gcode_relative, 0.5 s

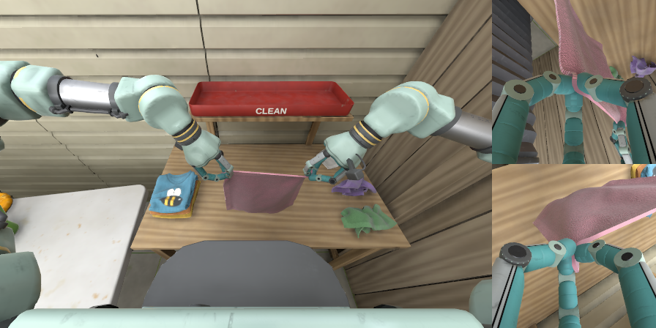R 391 -184 330, 0 47 -88, 72 61 33, 0, tips 0 -6 142, 1 7 141, -9 -4 142. L 394 59 331, -1 -42 -91, 100 -1 -1, 0, tips 0 10 143, 5 -3 141, -6 -4 142. Base. Head 0 48. Camera 105 -1 700, 67 0 -75, 0 -100 0

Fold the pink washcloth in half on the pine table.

T1 G91 G1 X0.0 Y0.0 Z0.0 A0.0 B0.0 C0.0 S31.6
T2 G91 G1 X0.0 Y0.0 Z0.0 A0.0 B0.0 C0.0 S28.9
